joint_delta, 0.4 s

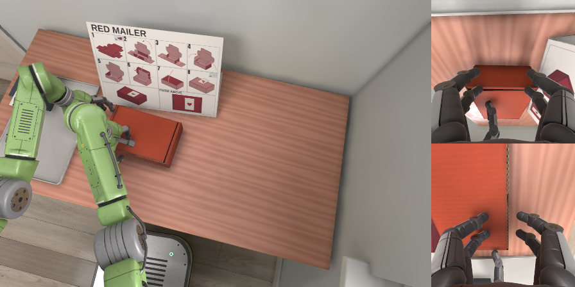R joints -29 2 54 47 134 128 -9, 500 29 88, 2 0 -100, -99 13 -2, 48, tips 18 -32 146, 18 31 146, -18 32 147, -18 -33 147. L joints 1 21 24 57 153 131 -51, 580 116 79, -5 -35 -94, 99 -13 0, 80, tips 19 48 146, 18 -48 147, -18 -46 147, -18 50 147. Torso joints 730. Base. Camera 289 -316 981, 29 4 -96, 15 -99 1

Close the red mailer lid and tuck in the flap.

R501512489485504503494501t500500500i500499500m500500500r500502500 L494502483494506473519501t500500500i500499500m500501500r500497500 T499 B500500500
